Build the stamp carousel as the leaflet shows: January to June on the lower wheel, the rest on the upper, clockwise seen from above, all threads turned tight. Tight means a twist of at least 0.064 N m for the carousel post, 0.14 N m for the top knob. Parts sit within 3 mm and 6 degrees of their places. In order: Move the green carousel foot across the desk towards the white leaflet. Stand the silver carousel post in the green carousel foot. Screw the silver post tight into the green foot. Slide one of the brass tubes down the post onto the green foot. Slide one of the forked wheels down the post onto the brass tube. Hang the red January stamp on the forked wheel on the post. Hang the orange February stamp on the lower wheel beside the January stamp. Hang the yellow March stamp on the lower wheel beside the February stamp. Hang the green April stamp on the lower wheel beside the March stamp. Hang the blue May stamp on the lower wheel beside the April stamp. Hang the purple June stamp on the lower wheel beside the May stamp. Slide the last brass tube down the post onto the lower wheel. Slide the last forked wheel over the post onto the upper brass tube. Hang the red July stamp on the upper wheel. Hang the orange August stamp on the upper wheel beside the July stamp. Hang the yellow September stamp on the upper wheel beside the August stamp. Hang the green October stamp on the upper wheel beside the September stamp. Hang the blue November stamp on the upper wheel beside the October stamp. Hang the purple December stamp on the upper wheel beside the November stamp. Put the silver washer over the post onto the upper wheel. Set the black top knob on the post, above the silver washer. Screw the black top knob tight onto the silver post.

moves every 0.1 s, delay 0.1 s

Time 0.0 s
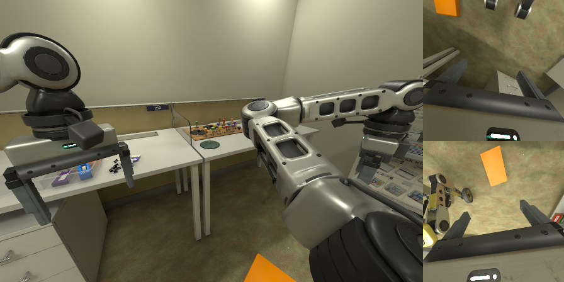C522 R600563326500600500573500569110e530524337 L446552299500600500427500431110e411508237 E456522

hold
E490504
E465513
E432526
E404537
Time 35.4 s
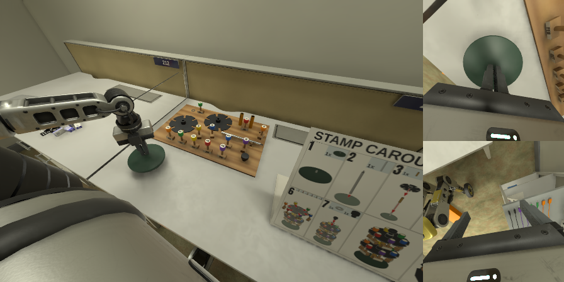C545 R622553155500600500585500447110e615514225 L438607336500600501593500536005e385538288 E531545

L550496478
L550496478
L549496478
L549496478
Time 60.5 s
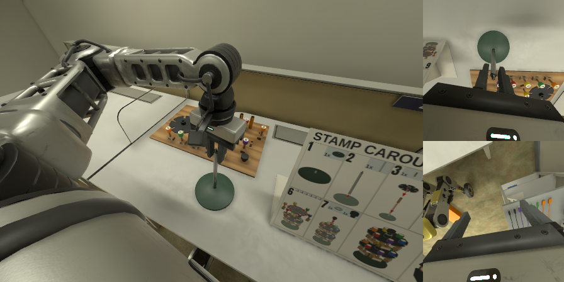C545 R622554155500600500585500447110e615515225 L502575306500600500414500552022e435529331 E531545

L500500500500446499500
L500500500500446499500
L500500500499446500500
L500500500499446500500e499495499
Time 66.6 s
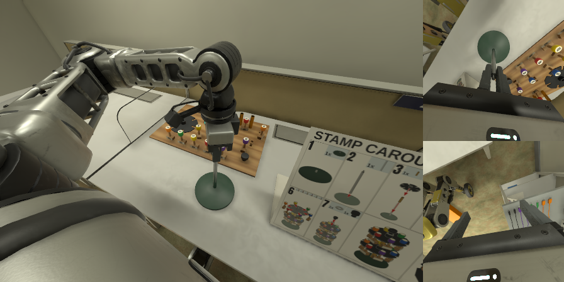C545 R622553155500600500585500447110e615514225 L502575306500600500490500600022e435530331 E531545

hold
L500500500500488500500
L500500500500467500500e498495500
L500500500500451500500
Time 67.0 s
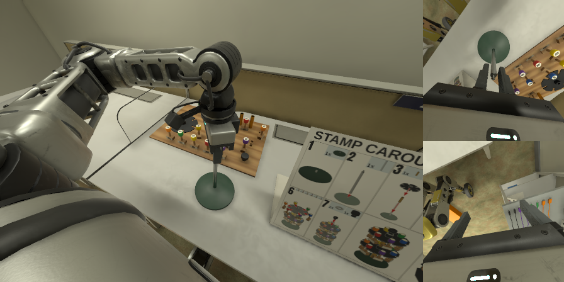C545 R622553155500600500585500447110e615515225 L502575306500600500477500597022e435530331 E531545

L500500500500446500500
L500500500500446500500
L500499500500446500500e500494499
L500500500500446500500
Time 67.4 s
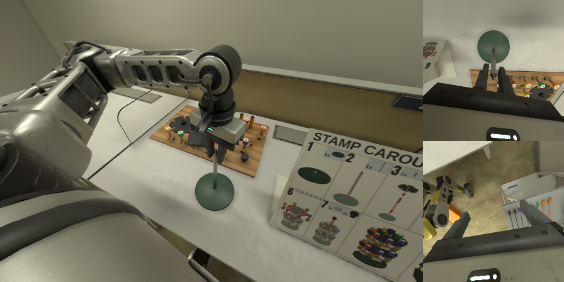C544 R622554155500600500585500447110e615515225 L502576306500600500414500552022e435529331 E531545

L500500500500446500500
L500500500499446499500
L500500500500446499500
L500500500500446500500e498495500
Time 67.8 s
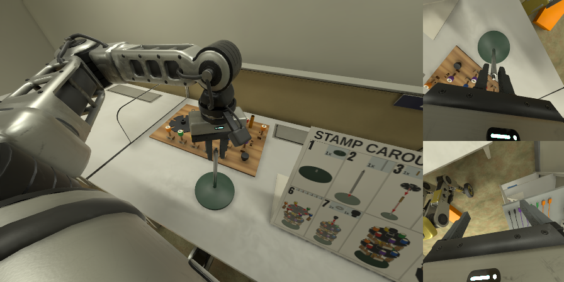C545 R622553155500600500585500447110e615514225 L502575306501600500403501474022e435526331 E531545

L500500500500446500500
L500500500500446500500
L499500500499446500500
L500500500499446500500e499495499
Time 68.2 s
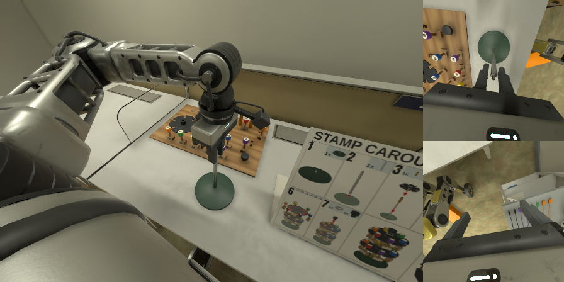C545 R622553155500600500585500447110e615515225 L502575306500600500452500412022e435525331 E531545

L500500500500446500500
L501500500500446500500
L500500500500446500500
L500500500500446500500e499493499
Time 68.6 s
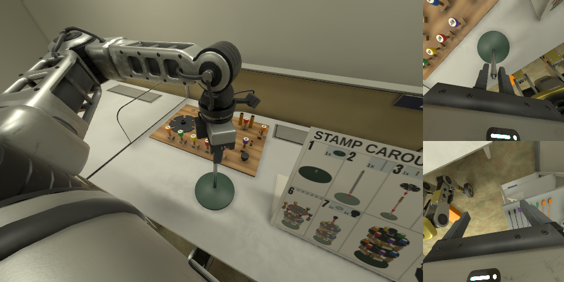C544 R622553155500600500585500447110e615514225 L502575306500600500530500405022e434524330 E531545

L500500500500446500500
L500500500500446500500
L500500500500446500500
L500500500500446500500
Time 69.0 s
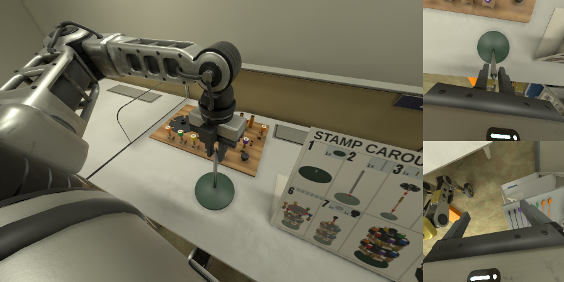C545 R622553155500600500585500447110e615514225 L502575306500600500590500456022e434522330 E531545

L500500500500446500500
L500500500500446500500e500493499
L500500500500446500500
L500499499500458500500
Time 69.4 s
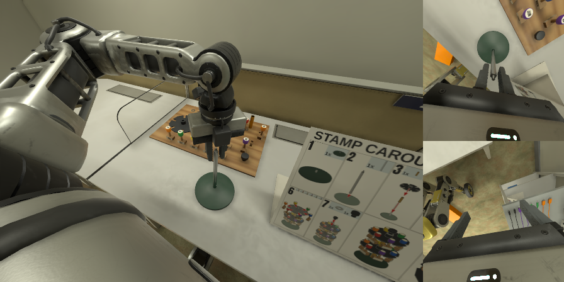C545 R622553155500600500585500447110e615515225 L502575306500600501594500534022e434520330 E531545

L500500499499479500500
L500500500
hold
hold
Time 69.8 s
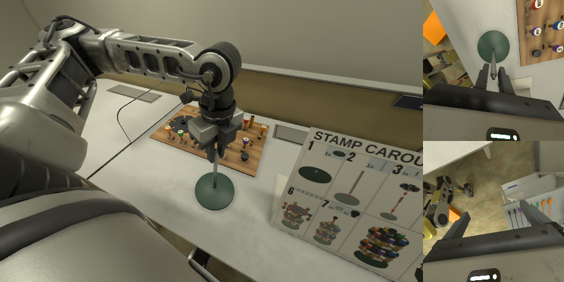C545 R622553155500600500585500447110e615515225 L502575306500600500580500560022e434519330 E531545

hold
L500500500500500500488
hold
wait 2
L500500500500512500497
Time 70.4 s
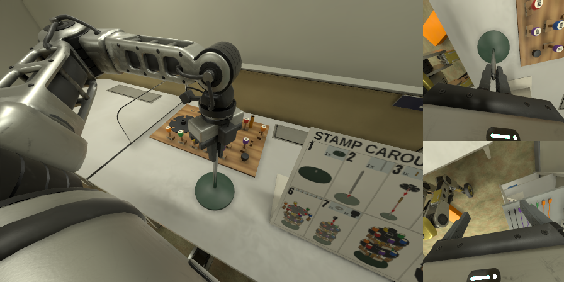C545 R622553155500600500585500447110e615515225 L502575306500600500580500560012e434519330 E531545

L500500500501534500507
L500500500501549500500
L500500500500553500500e500501500
L500500500500554500500
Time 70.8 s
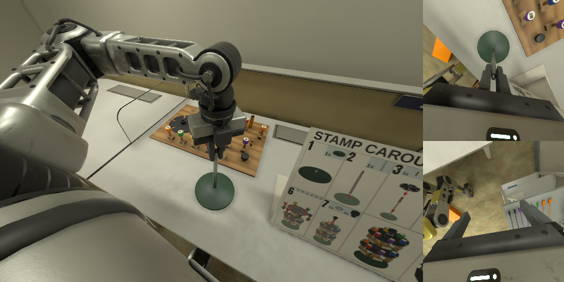C545 R622553155500600500585500447110e615515225 L502575306500600500598500521012e434521330 E531545

L500500500500554500500
L500500500500554500500
L500500500500554500500
L500500500500554499500e498503500
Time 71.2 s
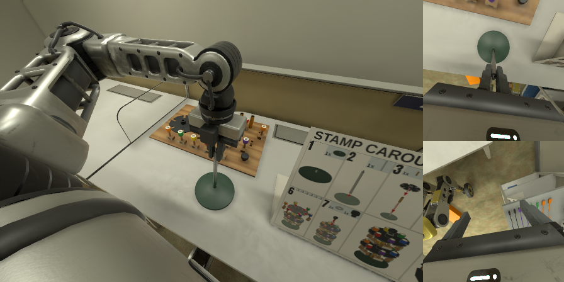C545 R622553155500600500585500447110e615514225 L502575306500600500583500444012e434522330 E531545

L500500500500554499500
L500500500501554500500
L500500500501554500500
L500500500500554500500e500501500
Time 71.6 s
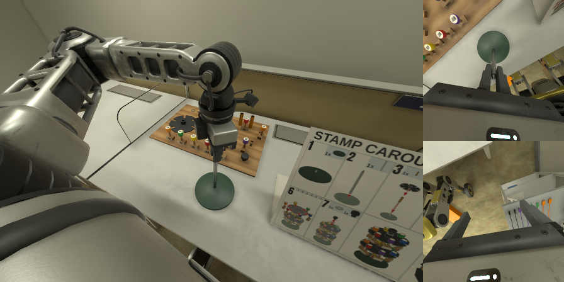C545 R622553155500600500585500447110e615514225 L502575306500600500507500400012e435524330 E531545

L500500500500554500500
L500500500500554500500
L500500500500554500500
L500500500500554500500
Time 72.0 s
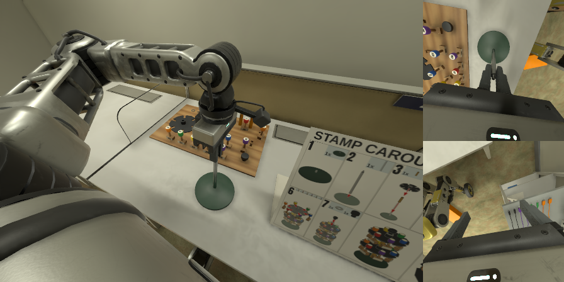C545 R622553155500600500585500447110e615514225 L502575306500600500441500420012e435525330 E531545

L500500500500554500500e500501500
L500500500500554500500
L500500500500554500500
L500500500500555500500
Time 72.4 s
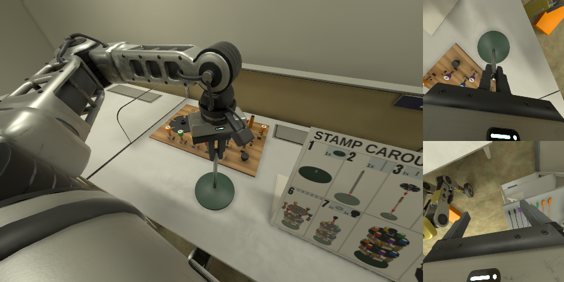C544 R622553155500600500585500447110e615514225 L502575306500600500401500487012e435526331 E531545

L500500500500555500500
L500500500500554500500e500500500
L500500500501554500500
L500500500501554500500
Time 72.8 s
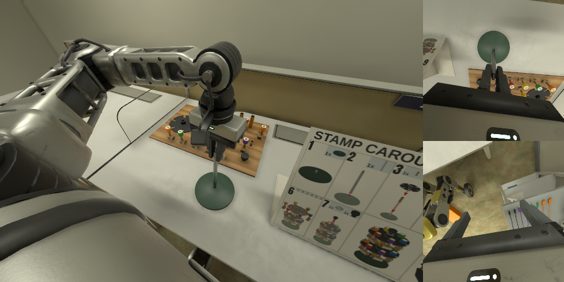C545 R622553155500600500585500447110e615514225 L502575306500600500423500563012e435528331 E531545

L500500500500554500500
L500500500500542500500
L500500500500521500500
hold
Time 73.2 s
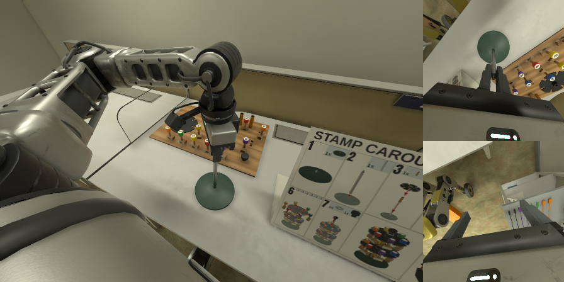C545 R622553155500600500585500447110e615514225 L502575306500600500485500599012e435530331 E531545

hold
L500500500500499500510
hold
hold
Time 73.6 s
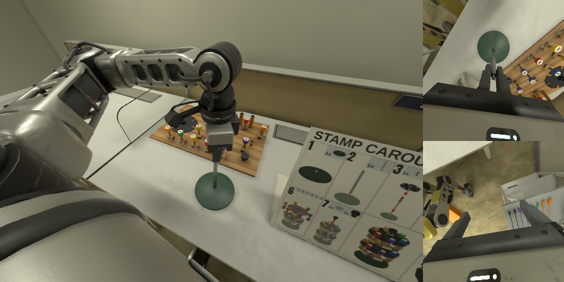C545 R622553155500600500585500447110e615514225 L502575306500600500490500600022e435530331 E531545

hold
L500500500500497500500
L500500500500478500500e498496500
L500500500500457500500
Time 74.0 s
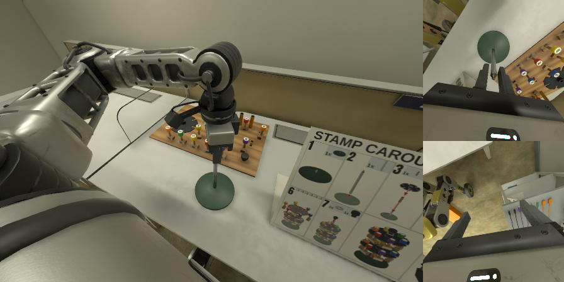C545 R622553155500600500585500447110e615514225 L502575306500600500484500599022e435530331 E531545

L500500500500448500500
L500500500500446499500
L500500500500446499500e498496499
L500500500500446500500
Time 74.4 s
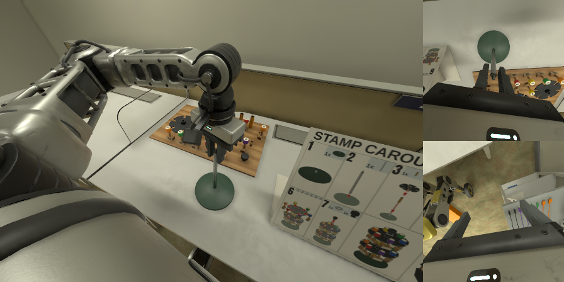C545 R622554155500600500585500447110e615515225 L502575306501600500420500560022e435529331 E531545

L500500500499446500500
L500500500499446500500
L500500500500445500500e498494500
L500500500500445500500
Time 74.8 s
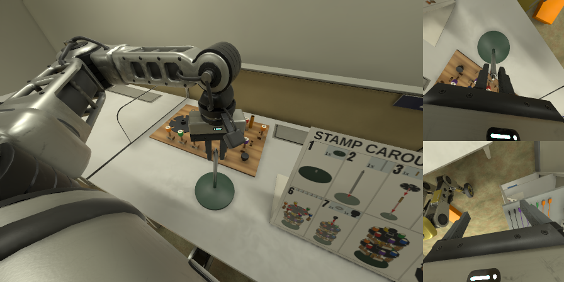C545 R622553155500600500585500447110e615514225 L502575306500600500401500484022e435527331 E531545

L500500500500446500500
L500500500500446500500
L500500500500446500500e500494499
L500500500500446500500
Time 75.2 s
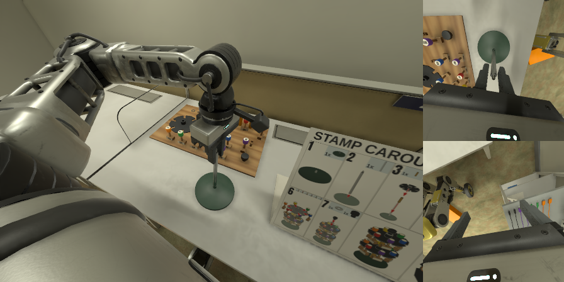C545 R622554155500600500585500447110e615515225 L502575306500600500444500417022e435526331 E531545

L500499500500446499500
L500500500500446499500
L500500500499446500500
L500500500499446500500e500495499
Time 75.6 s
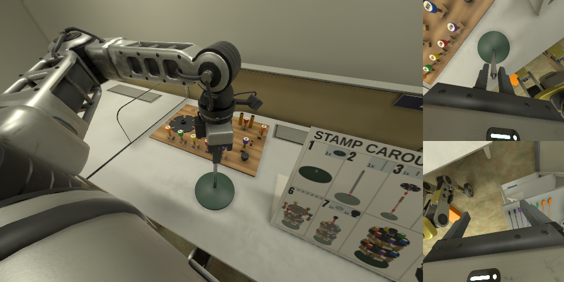C545 R622553155500600500585500447110e615514225 L502575306501600500521500402022e434524330 E531545

L500500500500446500500
L500500500500446500500
L500500500500446500500
L500500500500446500500e500494499
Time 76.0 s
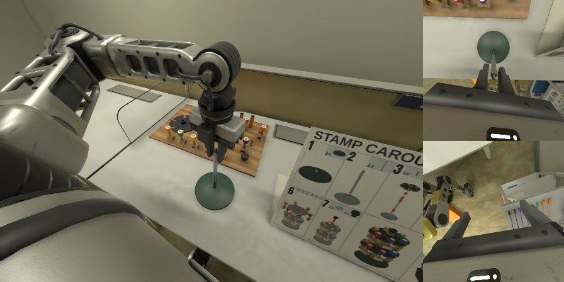C545 R622553155500600500585500447110e615514225 L502575306501600500585500448022e434522330 E531545

L500500500500446500500
L500500500500445500500
L500500500499445500500
L500500500499450500500
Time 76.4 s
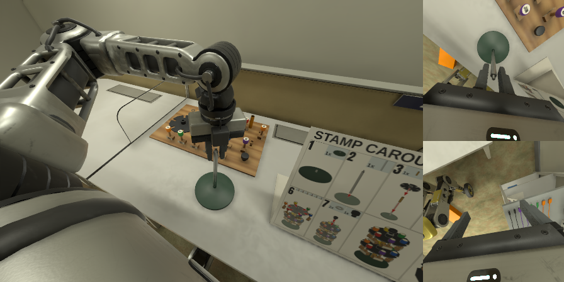C545 R622553155500600500585500447110e615514225 L502575306500600500597499526022e434520330 E531545

L500500500500469500500
L500500500500488500500
hold
hold
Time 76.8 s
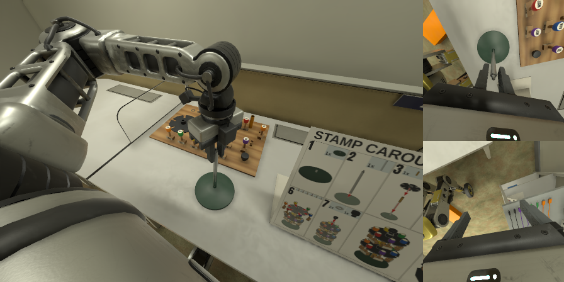C545 R622553155500600500585500447110e615514225 L502575306500600500579500561022e434520330 E531545

L500500500500501500488
hold
hold
hold
